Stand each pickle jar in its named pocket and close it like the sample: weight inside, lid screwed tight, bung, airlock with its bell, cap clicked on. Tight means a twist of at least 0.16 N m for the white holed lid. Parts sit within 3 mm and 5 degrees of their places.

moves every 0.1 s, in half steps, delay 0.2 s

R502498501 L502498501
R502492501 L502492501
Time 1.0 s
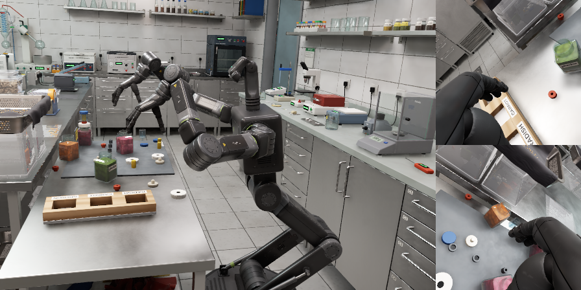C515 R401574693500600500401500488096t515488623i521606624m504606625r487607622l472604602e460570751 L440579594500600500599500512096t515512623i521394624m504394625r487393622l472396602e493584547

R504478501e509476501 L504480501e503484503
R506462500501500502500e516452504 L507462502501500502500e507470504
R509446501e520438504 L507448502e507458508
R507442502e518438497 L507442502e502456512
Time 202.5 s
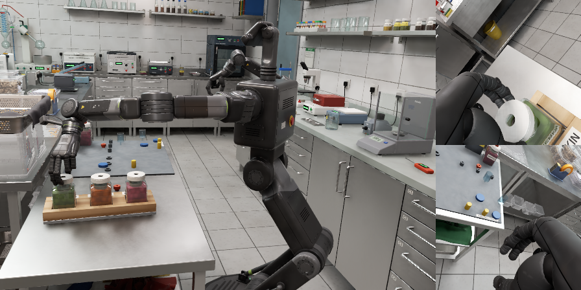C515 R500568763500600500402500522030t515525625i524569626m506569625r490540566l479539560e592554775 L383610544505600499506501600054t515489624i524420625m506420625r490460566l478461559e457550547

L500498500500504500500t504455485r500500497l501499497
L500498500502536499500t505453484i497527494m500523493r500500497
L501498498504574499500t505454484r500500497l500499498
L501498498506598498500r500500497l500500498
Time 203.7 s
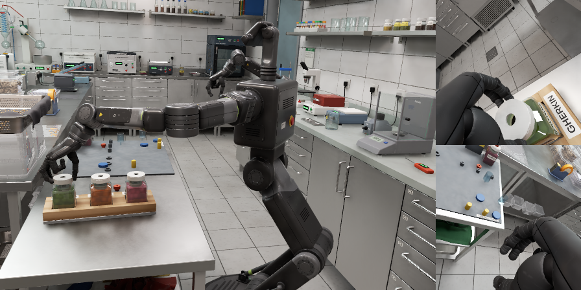C515 R500568763500600500402500522030t515525625i524569626m506569625r490540566l479539560e593554775 L382610544505600498597495523051t515486625i524420625m506421625r490459557l478459552e479555526

L504500501505586496500
L504500501505588494500
L504500501505590494500
L504500501505590494500
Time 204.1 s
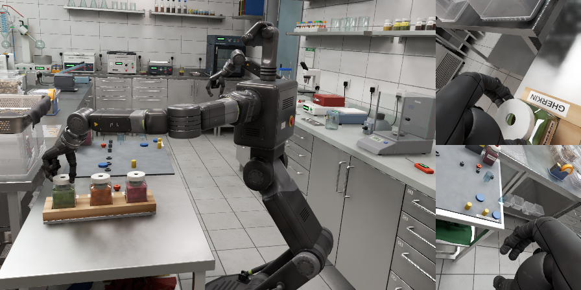C515 R500568763500600500402500522030t515525625i524569626m506569625r490540566l479539560e593554775 L382610544503600499593496462051t515486625i524420625m506421624r490458556l478458551e479555526

L505500503503566495500
Re501500502 L505500503501534496500e461490535
hold
hold
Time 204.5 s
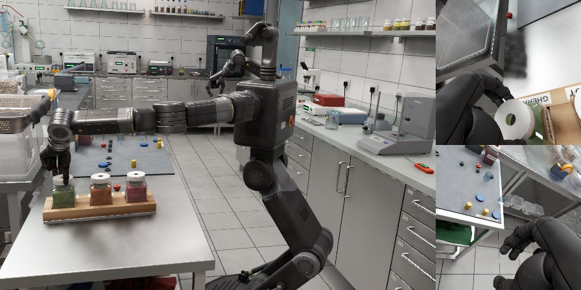C515 R500568764500600500402500522030t515525625i524569626m506569625r490540566l479539560e593554775 L382610544504600499558497419051t515486625i524420625m506421624r490457556l478458551e467555535

hold
Lt503468492i499518497m500515497
Lt501492500i500504500m500504500
Lt500501500i500499500m500499500
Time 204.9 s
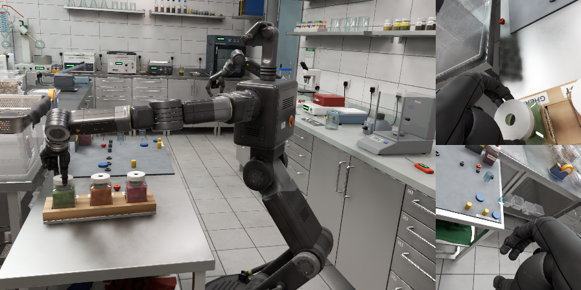C515 R500568763500600500402500522030t515525625i524569626m506569625r490540566l479539560e593554775 L382610544504600500555497416051t514486624i524420625m506421624r490457556l478458551e465553537

Lt501501500i499499500m500499500
L504500501499498498500t501501500i500498500m500499500
Lt501502500i500498500m500499500
L502498499t501507499i500494500m501494500r500501502l500501501
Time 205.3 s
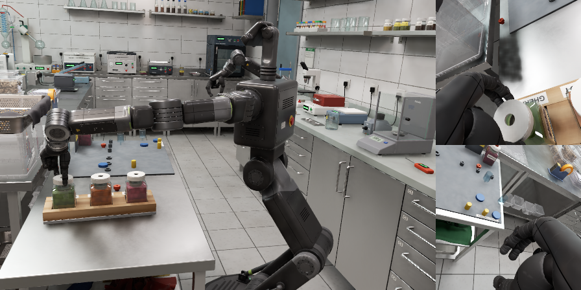C515 R500568763500600500402500522030t515525625i524569626m506569625r490540566l479539560e593554775 L382610544505600499555497416056t514488625i524418625m505418625r490457556l478458551e465553537

Lt501510499i500489500m501487500r500503503l501503503
L501498502t500508500i500491500m501486500r500502506l501502505
Lt500503500i500497500m500494500r500501504
Li500502500m500502500r500500503l500500502
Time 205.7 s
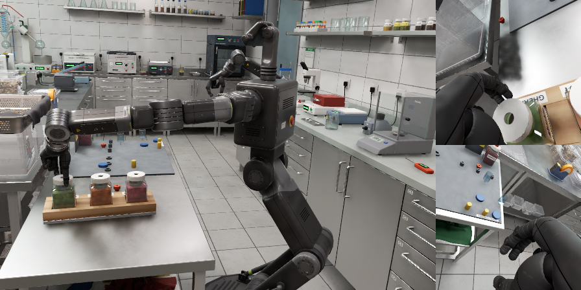C515 R500568763500600500402500522030t515525625i524569626m506569625r490540566l479539560e592554775 L383610544505600499555497417069t515495624i524411625m506411625r490459558l478460552e465553537

Lt500499500i500503500m500506500r500500502l500500502
L501496502500490500500t500499500r500500502
L500496500498458499500r500500502l501500502
L502498499496426499500r500500502
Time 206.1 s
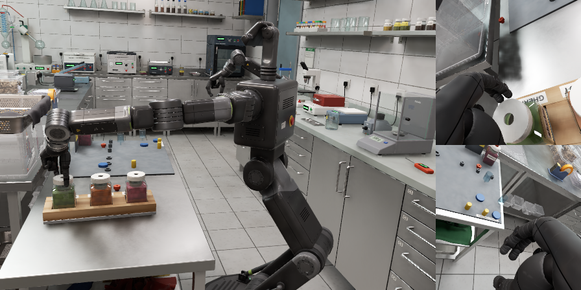C515 R500568763500600500402500522030t515525625i524569626m506569625r490540566l479539560e592554775 L383610544505600499556496417074t515498624i524409625m506408625r490460563l478461557e465553537

L502496501494412502500r500500502l500500502
L503496503495412504500
L501496504497412503500l500500501
L499498502497412503500
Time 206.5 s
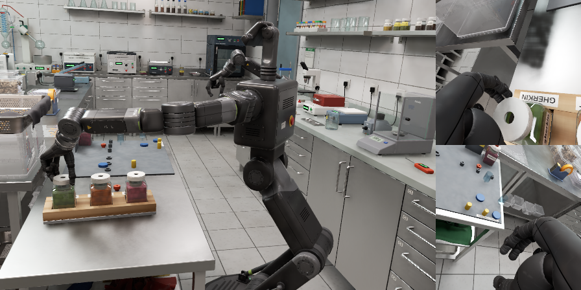C515 R500568763500600500402500522030t515525625i524569626m506569625r490540566l479539560e592554775 L383610544506600499588494452073t515497624i524410625m506409625r490460566l479461559e475554529

L497498503494412502500
L499498502494408500500
L499498502494402500500
L498498501494398502500
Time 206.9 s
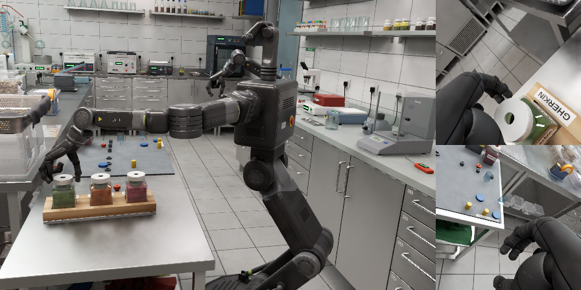C515 R500568763500600500402500522030t515525625i524569626m506569625r490540566l479539560e592554775 L383610544506600499599495510073t515497624i524410625m506409625r490460566l479461559e480555525

L500498500494396502500
L500498500494394500500
L500498500493394498500
Re501500502 L500498500493396498500e422468580
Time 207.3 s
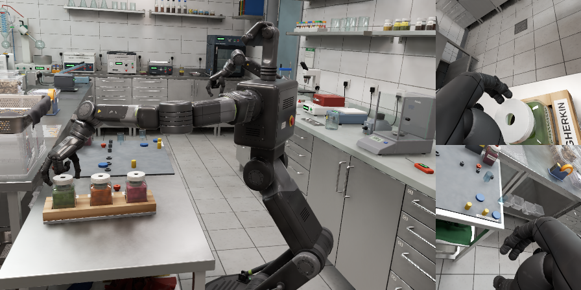C515 R500568763500600500402500522030t515525625i524569626m506569625r490540566l479539560e592554775 L383610544504600500570497571073t515497624i524410625m506409625r490460566l479461559e473553530

L501500502494404500500
L501494502494438500500
L504500501498474499500
hold
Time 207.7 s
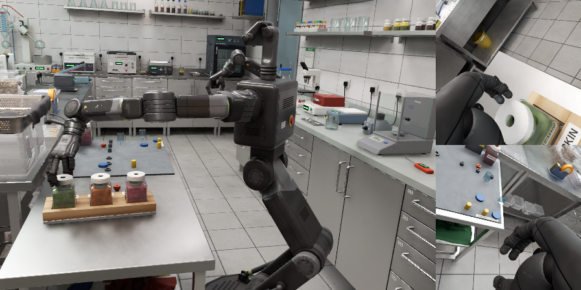C515 R500568764500600500402500522030t515525625i524569626m506569625r490540566l479539560e593554775 L382610544504600499512500599073t515497624i524410625m506410625r490460566l479461559e459549544

hold
Lt500498500i500501500
Lt500493500i500506500m500506500
Lt500487500i500512500m500512500
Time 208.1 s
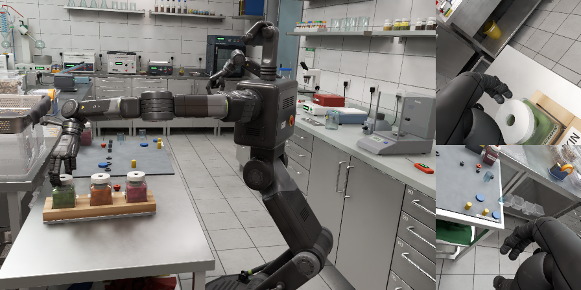C515 R500568763500600500402500522030t515525625i524569626m506569625r490540566l479539560e592554775 L383610544505600499506501600073t515497624i524410625m506410625r490460566l479461559e457549547

Lt500487500i500512500m500512500
Lt500494500i500512500m500512500
Lt501490500i499504500m500502500
L501498502t502472495i498511498m500509497r500500497l500499498
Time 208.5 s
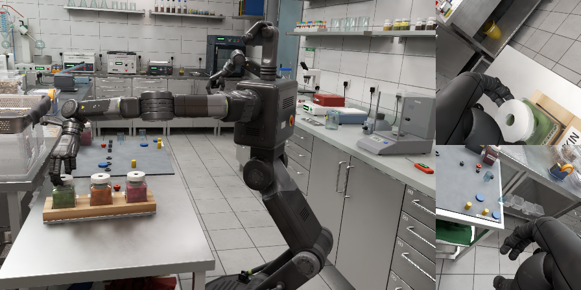C515 R500568764500600500402500522030t515525625i524569626m506569625r490540566l479539560e593554775 L383610544505600499506501600055t515488624i524419625m506419625r490460566l479461559e457549547

Lt504455486i498519496m499517494l501500497
Lt504454485i498522496m499520494r500500497l501499497
L502498499502524499500t505453484i498526495m499524493r500500497l501499498
L501498498504562499500i497526494r500500497l500500498
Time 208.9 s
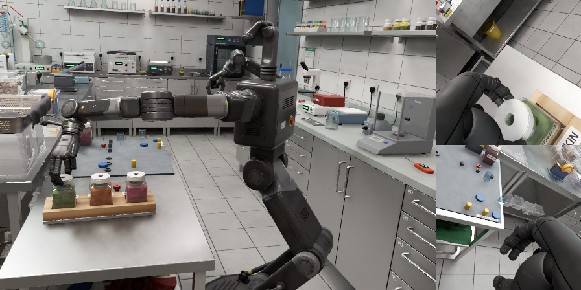C515 R500568764500600500402500522030t515525625i524569626m506569625r490540566l479539560e593554775 L382610544505600499506501600052t515486624i524419625m506420625r490460563l479461557e457549547

L501498498506592498500r500500497l500500498
L502498499506604500500t504453483r500500497l500500498
L502498499506604500500
L502500501506604500500m501522493r500499498l500499498
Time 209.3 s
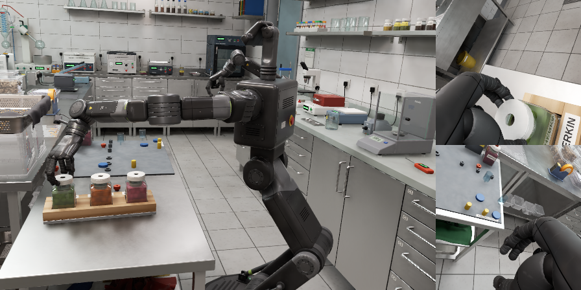C515 R500568764500600500402500522030t515525625i524569626m506569625r490540566l479539560e592554775 L382610544506600499548498588051t516486625i523420625m505421625r490460560l479460554e463550539

L502500501506604498500
L502500501508602498500
L502500501508598498500t502453483r500499499l500499499
L502500501508592498500
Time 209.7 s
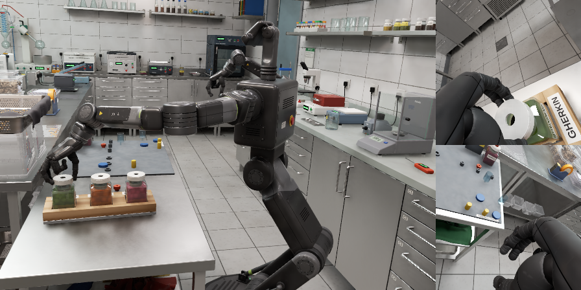C515 R500568763500600500402500522030t515525625i524569626m506569625r490540566l479539560e593554775 L382610544505600498594496535051t516486625i524420625m506421625r490459558l478459552e476553528

L502500501506588498500
L504500501505588496500t502453483r499499499l500500499
L504500501505588494500
L502500501505588494500
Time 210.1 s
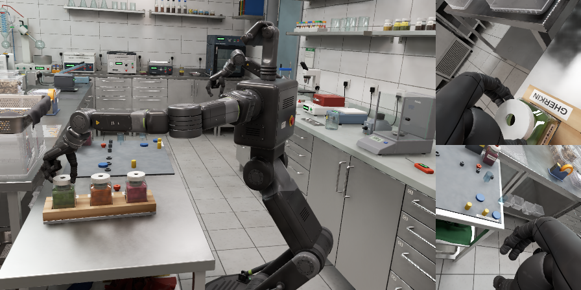C515 R500568763500600500402500522030t515525625i524569626m506569625r490540566l479539560e593554775 L382611544504600498596496474051t516486625i524420625m506421625r490458557l478458551e480555525

L502498501505590494500
L502498501505576496500
L504498501503544497500
L504498501
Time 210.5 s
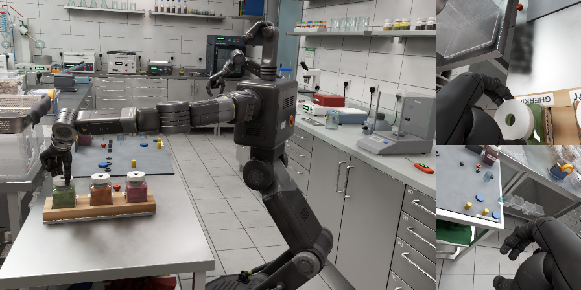C515 R500568763500600500402500522030t515525625i524569626m506569625r490540566l479539560e593554775 L382611544504600499565496424051t515486625i524420625m506420625r490458556l478458551e471554532

hold
hold
Lt502472494i499514498m500513497
Lt500497500i500501500m500502500
Lt500501500i500499500m500499500
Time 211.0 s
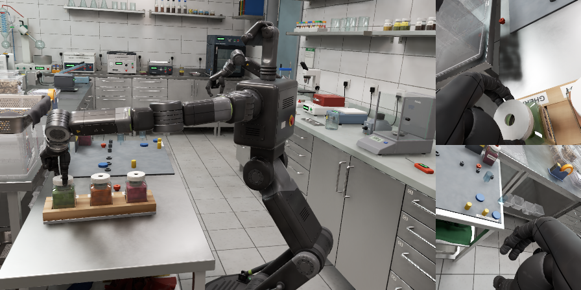C515 R500568763500600500402500522030t515525625i524569626m506569625r490540566l479539560e593554775 L382611544504600500555497417051t513486625i524420625m506420625r490458556l478458551e466554536

Lt500502500i500499500
Lt501501500i500499500m500499500
Lt501502500i500498500m500499500
Lt501508499i499493500m500493500r500501502l500501501
Lt501511499i499487499m500487500r500502506l501502505
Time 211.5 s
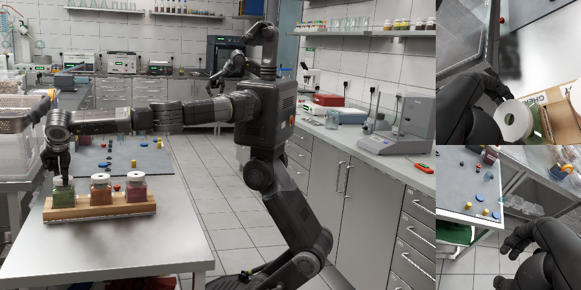C515 R500568763500600500402500522030t515525625i524569626m506569625r490540566l479539560e592554775 L383611544505600499555497417057t514489625i524417625m506417625r490458556l478458551e465554537

Lt501507500i500491500l501501504
Lt500502500i500498500m500497500l501502504
Li500504500m500503500r500500502l501502503
Lt500499500i500504500m500505500r500500502l501501503
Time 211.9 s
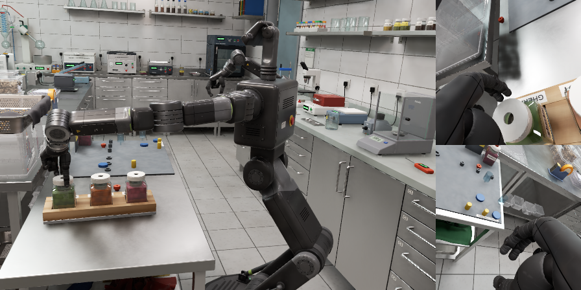C515 R500568763500600500402500522030t515525625i524569626m506569625r490540566l479539560e592554775 L383611544505600499555496417079t515498624i524405625m506404625r490460561l478460555e465554537

L501496502500486500500r500500502
L501498502498452501500r500500502
L502498499496424501500r500500502l500500501
L502496501494414502500l500500501
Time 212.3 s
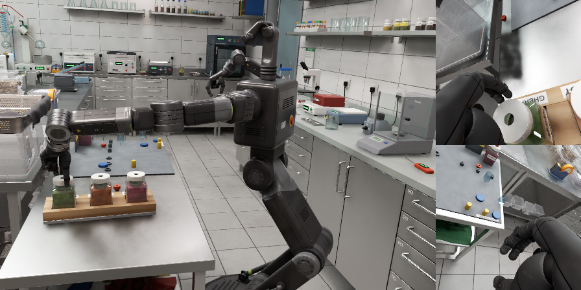C515 R500568763500600500402500522030t515525625i524569626m506569625r490540566l479539560e592554775 L382611544506600499561496421073t515497624i524409625m506409625r490460564l479461558e466554536

L501494504494416502500
L499496504496418501500t500499500
L499498502496416501500
L499500502496414501500
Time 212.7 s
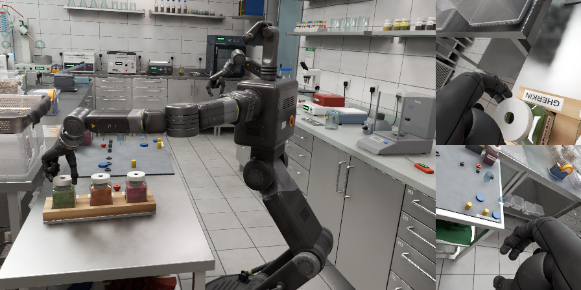C515 R500568763500600500402500522030t515525625i524569626m506569625r490540566l479539560e592554775 L383611544506600499594494466073t515497624i524410625m506409625r490460566l479461559e478554527

L499498502494410502500
L500498500494402502500
L498498501494398502500
L499498502494396500500e441490541
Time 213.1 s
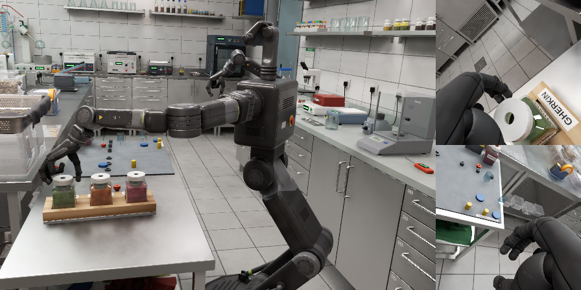C515 R500568763500600500402500522030t515525625i524569626m506569625r490540566l479539560e592554775 L383611544506600499597495524072t515497624i524410625m506409625r490460566l479461559e479555526

L499498502494396500500
L498498501494396500500e427486562
L500500500494396500500
L500496500493400498500
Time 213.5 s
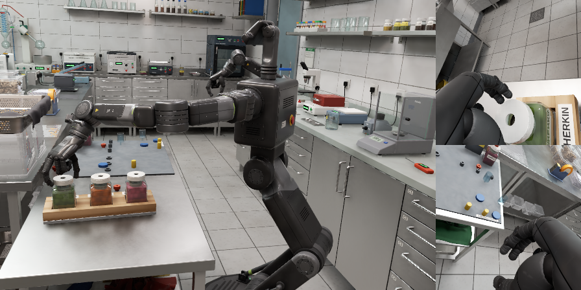C515 R500568763500600500402500522030t515525625i524569626m506569625r490540566l479539560e593554774 L383610544505600500565497576072t515497624i524410625m506409625r490460566l479461559e470553533

L503498503495434497500
hold
hold
L504498499500498500500
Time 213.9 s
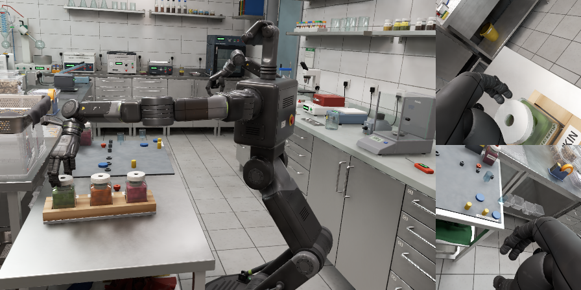C515 R500568764500600500402500522030t515525625i524569626m506569625r490540566l479539560e593554774 L382610544505600499507500600072t515497624i524410625m506409625r490460566l479461559e457553546

hold
hold
hold
Lt500493500i500506500m500506500
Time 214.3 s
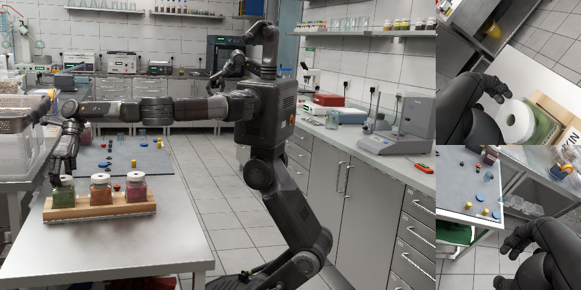C515 R500568763500600500402500522030t515525625i524569626m506569625r490540566l479539560e593554774 L383610544505600499506500600072t515497624i524410625m506409625r490460566l479461559e457553546

Lt500488500i500512500m500511500
Lt500487500i500513500m500512500
Lt500488500i500512500m500512500
Lt501492500i499503500m500501500
Lt502474495i498511498m500509497r500500498l500499498
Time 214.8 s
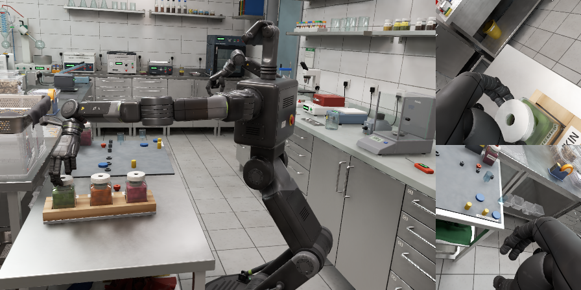C515 R500568764500600500402500522030t515525625i524569626m506569625r490540566l479539560e593554774 L383611544505600499506500600055t515489624i524419625m506419625r490460566l479461559e457553546

Lt503457487i498519496m499517494r500500497l501500497
Lt504454485i498523495m499520494r500500497l501499497
L501498498500522500500t504453484i498526494m499523493r500500497l501499497
L501498498504562499500r500500497
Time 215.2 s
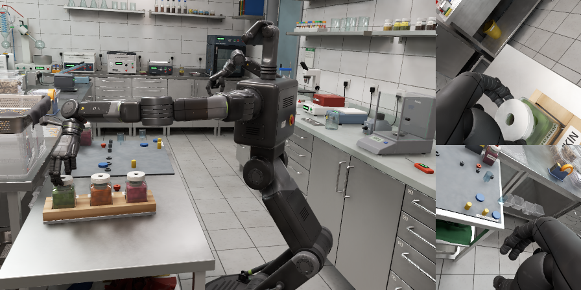C515 R500568764500600500402500522030t515525625i524569626m506569625r490540566l479539560e593554774 L382611544505600499506500600051t515486624i524420625m506420625r490460563l479461557e457553546

L501500498506594498500r500500497l500500498
L501500498506608500500t504453483m500523493r500499497l500500498
L502500499506610500500
L502500499506612500500r500499498l500499498
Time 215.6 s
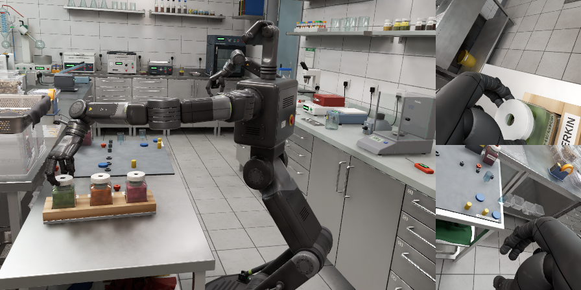C515 R500568764500600500402500522030t515525625i524569626m506569625r490540566l479539560e593554775 L382611544506600499540498592051t515486625i524420625m505420625r490460560l479460554e463553539

L502500501506608498500
L502500501508602498500
L502500499508596498500r500499498l500499499
L502500499508590498500
